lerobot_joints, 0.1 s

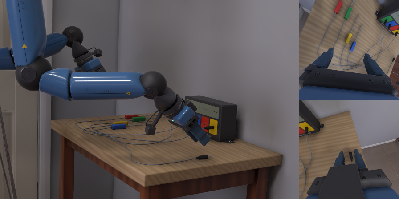R joints 37 0 94 26 -55 -38, 527 -447 64, 71 -8 -70, -11 -99 0, 34. L joints -25 -6 118 2 -85 -139, 451 34 123, 41 -22 -88, 20 -92 33, 94. Torso joints 794. Base. Camera -309 -1465 384, 54 83 -16, 84 -54 5
{"right_j1.pos": 36.6, "right_j2.pos": 0.3, "right_j3.pos": 93.5, "right_j4.pos": 26.2, "right_j5.pos": -55.0, "right_j6.pos": -38.2, "right_grip.pos": 36, "left_j1.pos": -25.2, "left_j2.pos": -5.7, "left_j3.pos": 118.1, "left_j4.pos": 1.6, "left_j5.pos": -84.5, "left_j6.pos": -138.9, "left_grip.pos": 100, "t1.pos": 794.0, "forward.pos": 0.0, "left.pos": 0.0, "turn_left.pos": 0.0}

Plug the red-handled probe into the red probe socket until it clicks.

{"right_j1.pos": 36.6, "right_j2.pos": 0.9, "right_j3.pos": 91.1, "right_j4.pos": 27.1, "right_j5.pos": -53.7, "right_j6.pos": -39.8, "right_grip.pos": 36, "left_j1.pos": -25.3, "left_j2.pos": -5.6, "left_j3.pos": 118.1, "left_j4.pos": 1.6, "left_j5.pos": -84.5, "left_j6.pos": -138.9, "left_grip.pos": 100, "t1.pos": 793.9, "forward.pos": 0.1, "left.pos": 0.0, "turn_left.pos": 0.0}
